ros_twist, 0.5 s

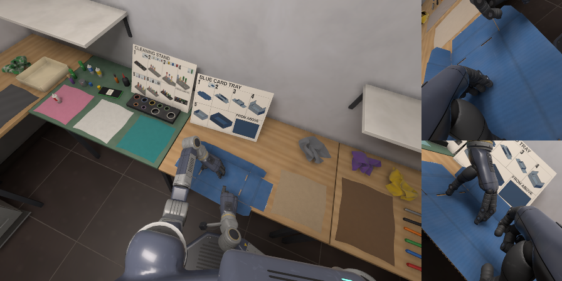R 347 67 57, 38 6 -92, 91 13 39, 28, tips 16 17 106, 17 76 107, 6 44 75, -10 40 66, -22 39 60. L 478 151 16, 1 -2 -100, 19 98 -2, 91, tips 15 7 124, 21 -99 126, 4 -99 125, -12 -100 122, -28 -99 105. Base. Camera 96 121 1004, 50 7 -86, 21 -98 5

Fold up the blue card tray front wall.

right_twist: {linear: {x: -0.002, y: 0.011, z: -0.115}, angular: {x: 0.02, y: -0.17, z: 0.06}}
right_gripper: {position: 0.028}
right_thumb: {thumb_x: 0.000, thumb_y: 0.000, thumb_z: 0.000}
right_index: {index_x: 0.000, index_y: 0.000, index_z: 0.000}
right_middle: {middle_x: 0.000, middle_y: 0.000, middle_z: 0.000}
right_ring: {ring_x: 0.000, ring_y: 0.000, ring_z: 0.000}
right_little: {little_x: 0.000, little_y: 0.000, little_z: 0.000}
left_twist: {linear: {x: -0.001, y: 0.000, z: 0.000}, angular: {x: 0.00, y: 0.00, z: 0.00}}
left_gripper: {position: 0.089}
left_thumb: {thumb_x: 0.000, thumb_y: -0.002, thumb_z: 0.000}
left_index: {index_x: 0.000, index_y: 0.000, index_z: 0.000}
left_middle: {middle_x: 0.000, middle_y: 0.000, middle_z: 0.000}
left_ring: {ring_x: 0.000, ring_y: 0.000, ring_z: 0.000}
left_little: {little_x: 0.000, little_y: 0.000, little_z: 0.000}
cmd_vel: {linear: {x: 0.000, y: 0.000}, angular: {z: 0.000}}
